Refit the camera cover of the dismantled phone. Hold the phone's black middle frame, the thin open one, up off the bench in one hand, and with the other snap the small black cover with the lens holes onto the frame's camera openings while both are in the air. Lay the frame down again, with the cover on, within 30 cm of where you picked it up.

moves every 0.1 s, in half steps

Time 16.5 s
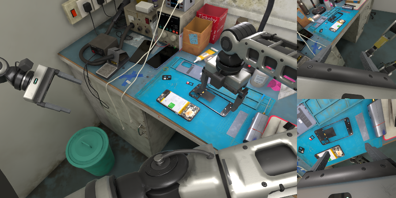C553 R546625340500600500564500423110e574559274 L432614340583555496477528407090e361588275

R512510504500482500500 L505508504494490485500
R507508503500488500500 L504506502496494491500
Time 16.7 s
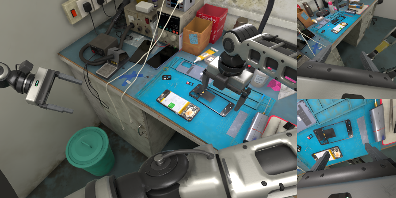C553 R548626341499600500570500428110e574559275 L433615341587550498483527405090e361591274

hold
R501502502502498499500
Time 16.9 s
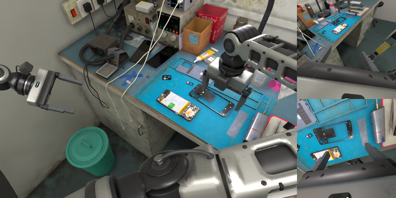C553 R548627341499600500572500430110e574560275 L433615341587548499484526405090e360592274

hold
hold
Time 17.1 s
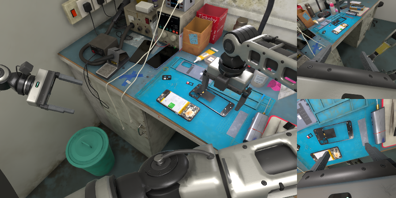C553 R548627341500600501572500430110e574560275 L433615341587549499484526405090e360592274

hold
R506508501500500500460
R514520503500500500460
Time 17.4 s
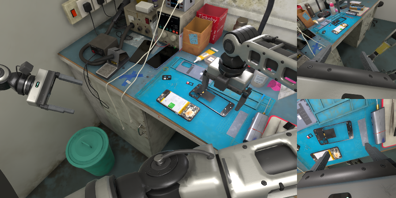C553 R548627341500600501572501430110e574560275 L433615341587549499484526405090e360592274

R526540506498500501460
R535556512500500500460
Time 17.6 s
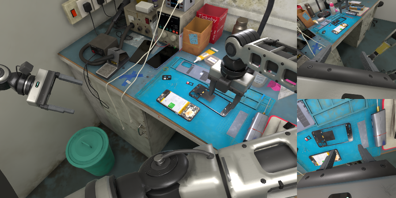C553 R551631342500600500572500430070e574560275 L433615341587549499484526405090e360592274

R538564513500502500463
R537560511
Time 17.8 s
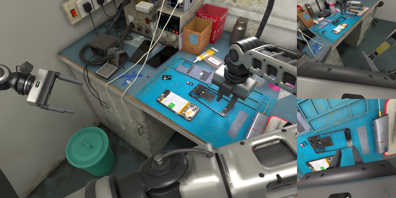C553 R555638343500600500571500430033e574561277 L433615341587549499484526405090e360592274

R528544510
R519528506
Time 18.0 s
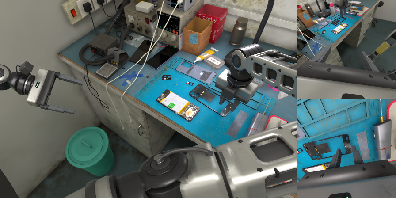C553 R558643344499600500571500430033e574562279 L433615341587549499484526405090e360592274

R509514503
hold
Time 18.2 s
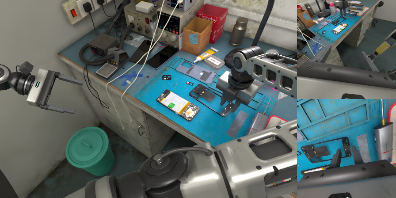C553 R559645345499600500571500430033e574563279 L433615341587549499484526405090e360592274

hold
R500500500
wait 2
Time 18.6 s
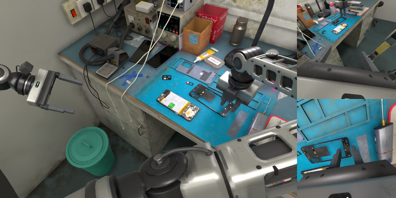C553 R559645345500600500571500430033e574563279 L433615341587549499484526405090e360592274

R500506500
R499510498
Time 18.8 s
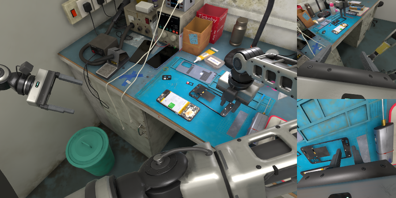C553 R559646345500600500571501430033e574563279 L433615341587549499484526405090e360592274

R499516498
R499518498
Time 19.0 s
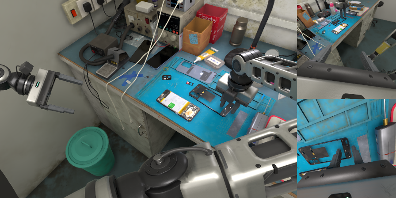C553 R559648344500600500571500430033e574563280 L433615341587549499484526405090e360592274

R500516500
R501510502
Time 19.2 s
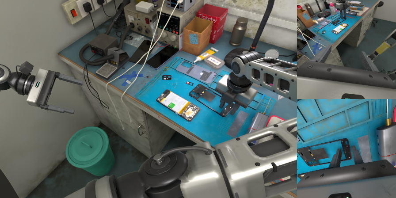C553 R559649344500600500571500430033e574563280 L433615341587549499484526405090e360592274

hold
hold
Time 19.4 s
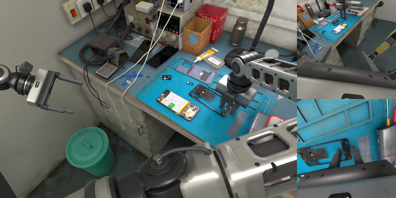C553 R559649344500600500571500430033e574564281 L433615341587549499484526405090e360592274

R500504500500502500495
hold
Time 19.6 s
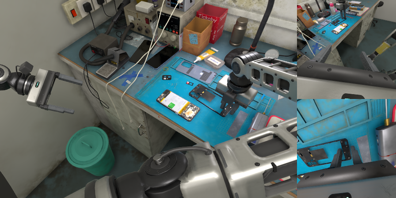C553 R560649344500600500571500429028e574564281 L433615341587549499484526405090e360592274

R498504501500500500495
hold
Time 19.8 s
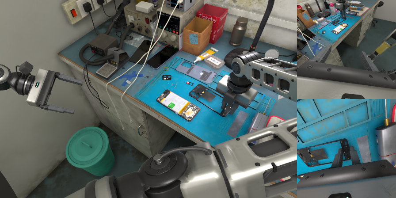C553 R560649344500600500571500429023e574563281 L433615341587549499484526405090e360592274

R497504502500500500495
hold
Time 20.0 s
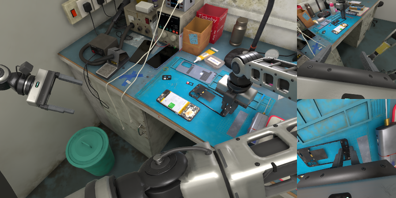C553 R560649344500600500571500429020e574564281 L433615341587549499484526405090e360592274

R498504501500500500495
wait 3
R498500501
R498494501
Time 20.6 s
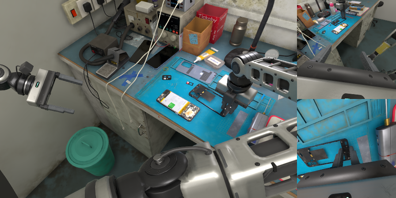C553 R559649344500600500571500429020e574564281 L433615341587549499484526405090e360592274

R497482502500498500500
R492470503
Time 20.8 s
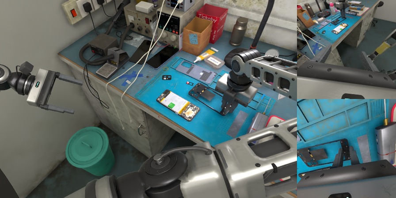C553 R559647345500600500571500430020e574563280 L433615341587549499484526405090e360592274

R476464504500492500500
R457464508500482500500
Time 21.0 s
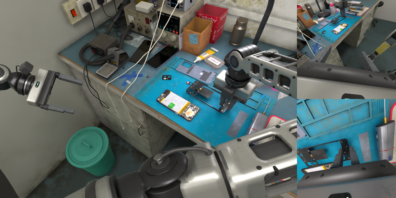C553 R556643345500600500574500433020e574563280 L433615341587549499484526405090e360592274

R433468512500474500500
R416472516500468500500
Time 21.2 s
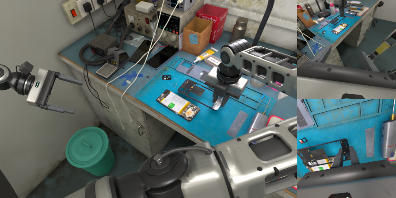C553 R550640346500600500579500438020e574564281 L433615341587549499484526405090e360592274

R405474517500462500500
R401476519500460500500 L501500502499500498500
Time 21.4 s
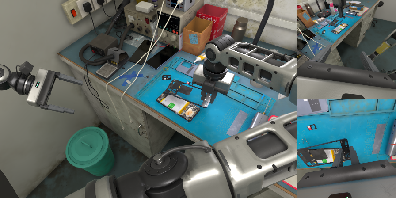C553 R538637348501600500588499453020e573566286 L433615341587549499484526405090e360592274

R399476518498462501500 L501502502498496494500
R399476518499462503500 L504506502496494491500
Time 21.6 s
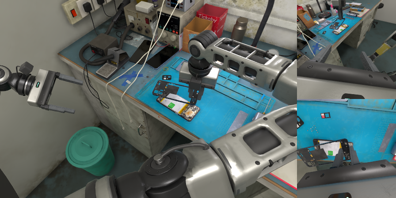C553 R527634350500600499594499466020e572571292 L433615341589546500486526404090e360592274

R399476518501462502500 L505512504493488483500
R400476520500460500500 L508514509490482475500
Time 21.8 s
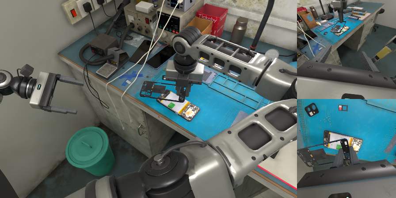C553 R517631352500600500598500480020e569577300 L434617342592540503493524403090e360595273

R400476520500460500500 L508516509488480472500
R401476519500462500500e439554578 L510516510487480470500
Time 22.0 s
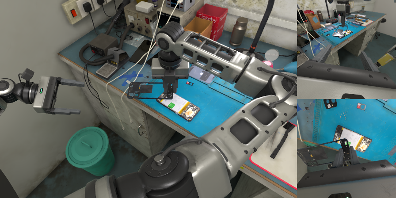C553 R508629354500600500600500491020e563585309 L435618343594533507500521402090e359600271

R401476519500462500500e428542576 L510516510486478469500e505562475
R400476517500462500500e421532573 L507518510486478469500e508566473
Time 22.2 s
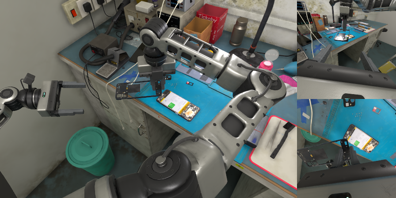C553 R498627356500600500600500505020e556589317 L436619344597522513510515402090e360606268

R409480516500464500500e426514562 L507520510487478470500e514570471
R422482514500470500500e439494546 L508516509490480471500e517564472
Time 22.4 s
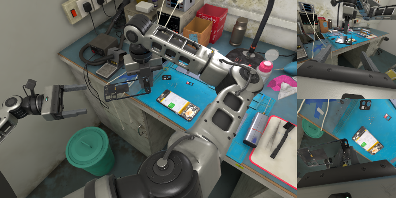C553 R488624358501600500598499518020e548591324 L437622345597513520519509402090e361614265

R446486510501480502500e460488530 L507512507490484475500e516550477
R468492507501488502500e477492516 L505508507493488483500
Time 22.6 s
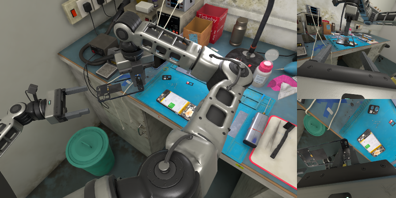C553 R481623359501600500596499527020e543590327 L437623346596503527527502404090e363619263

R488498503e490492507 L502504503496492491500
R494500502500498500500e501488502 L501502502
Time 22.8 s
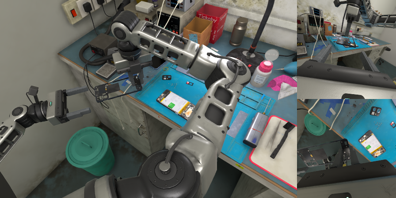C553 R480622359500600500596500529020e541589328 L438624346596501529529500404090e363621262

Re504490499
L500500500500500500500
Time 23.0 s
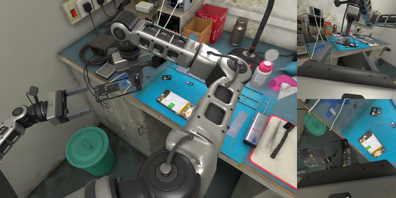C553 R480622359500600500596500529020e541588328 L438624346596500529529500404090e363622261

hold
hold
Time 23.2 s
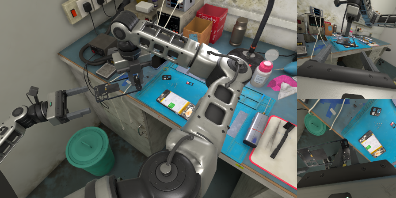C553 R480622359500600500596500529020e542588328 L438624346596500529529500404090e363622261

hold
L507500503
L513500505
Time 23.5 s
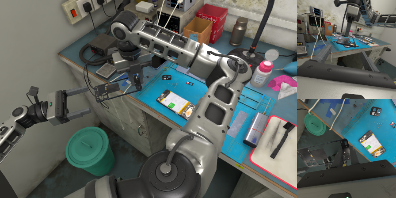C553 R480622359500600500596500529020e542588328 L438624346596500529529500404090e364622262

L526500509
L537500511
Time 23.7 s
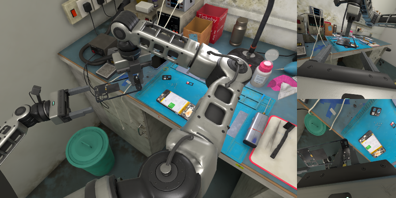C553 R480622359500600500596500529020e542588328 L441624347596500529529500404090e365622263

L543500514
L546500514
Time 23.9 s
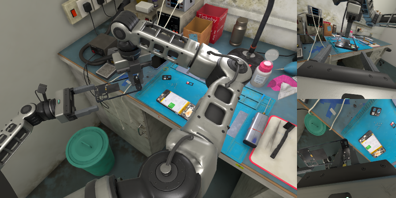C553 R480622359500600500596500529020e542588328 L445624349596500529529500404090e368622265

L545500513
L540500512
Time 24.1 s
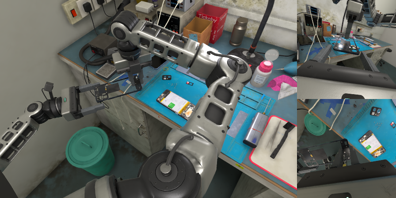C553 R480622359500600500596500529020e542588328 L449624350596500529529500404090e371622267

L528500510
L519500506
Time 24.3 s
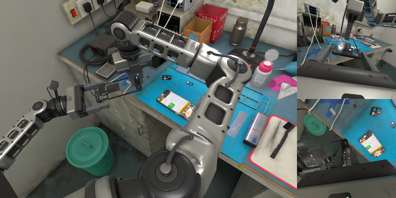C553 R480622359500600500596500529020e542588328 L453624351596500529529500404090e374622268

L509500503
hold
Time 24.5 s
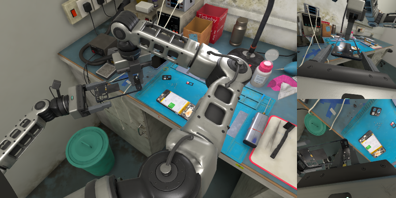C553 R480622359500600500596500529020e542588328 L455624352596500529529500404090e374622269

hold
L499500498499500498460
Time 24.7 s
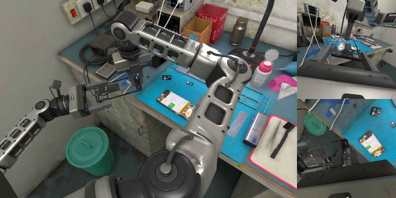C553 R480622359500600500596500529020e542588328 L455624352596500529529500404090e374622269

L499500498499500498460
L500500500500500500460
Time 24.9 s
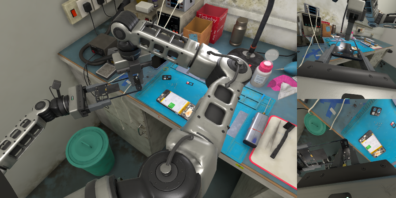C553 R480622359501600500596499529020e541588328 L455624352596500529529499404073e374622269

L500500500500500500490
R500500500 L500500500500500500490
L500500500500500500490
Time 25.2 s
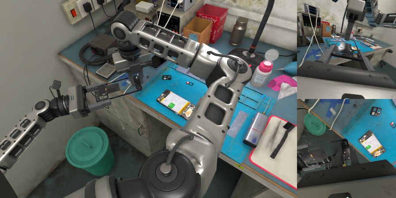C553 R480622359500600500596500529020e541588328 L455624352596500529529500404073e374622269

hold
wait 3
R500500500500500500510
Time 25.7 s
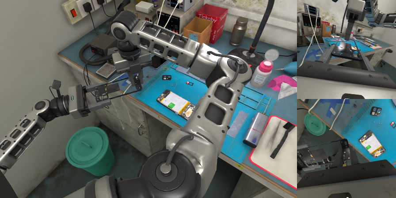C553 R480622359500600500596500529020e542588328 L455624352596500529529500404073e374622269

hold
hold
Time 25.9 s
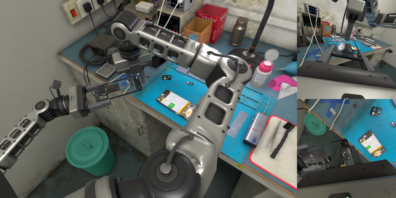C553 R480622359500600500596500529030e542588328 L455624352596500529529500404073e374622269

hold
R500496500
R500492500
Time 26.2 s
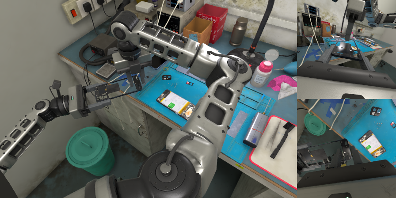C553 R480622359500600500596500529030e542588328 L455624352596500529529500404073e374622269

R502484503
R507476507500504500500e504482499
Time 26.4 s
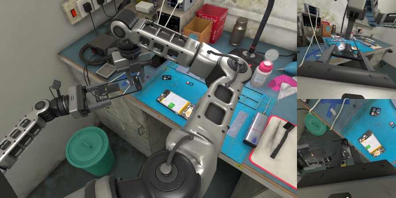C553 R480621359500600500596500529030e541587329 L455624352596500529529500404073e374622269

R520476523500510500522e508478497
R538482542500518500500
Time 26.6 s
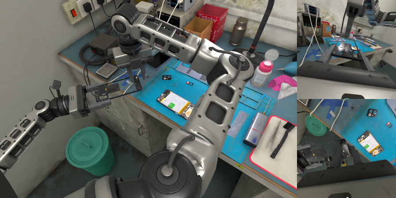C553 R482618361500600500597500526038e542585328 L455624352596500529529500404073e374622269

R552496559500524500500
R558508564500528500500
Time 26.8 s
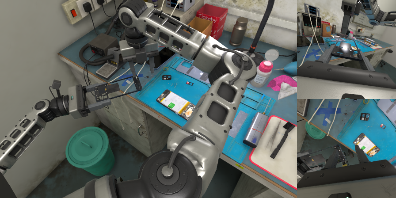C553 R487617367500600500598500518052e543584328 L455624352596500529529500404073e374622269

R556526561500526500500
R549546554500522500500
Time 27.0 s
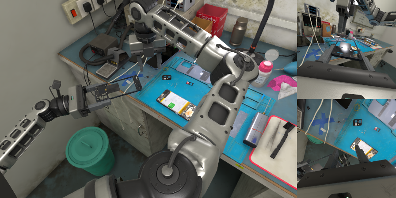C553 R493619374500600499600500508052e544585327 L455624352596500529529500404073e374622269

R543562548502520499500
R540570545502518499500
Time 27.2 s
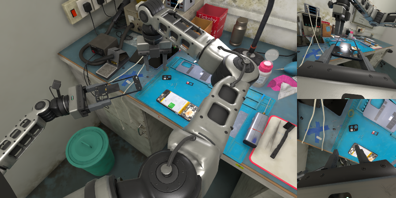C553 R498626379500600499600500500052e544586327 L455624352596500529529500404073e374622269

R538570542500518500500
R534568540501516502500
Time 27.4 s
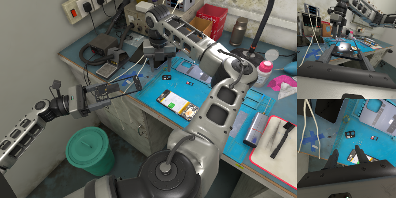C553 R501632383500600499600500495052e544588327 L455624352596500529529500404073e375622269

R527556532503514501500
R519538521502508499500
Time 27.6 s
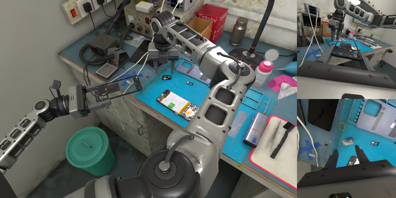C553 R505639387500600500599500489052e544590327 L455624352596500529529500404073e375622269

R511520512500504500500
R505508507500502500500
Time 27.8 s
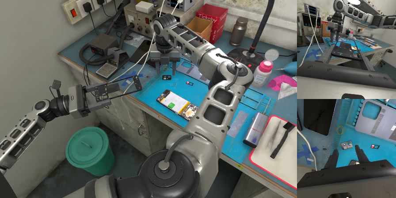C553 R506642389500600500599500487052e543591327 L455624352596500529529500404073e375622269

R501504502
hold
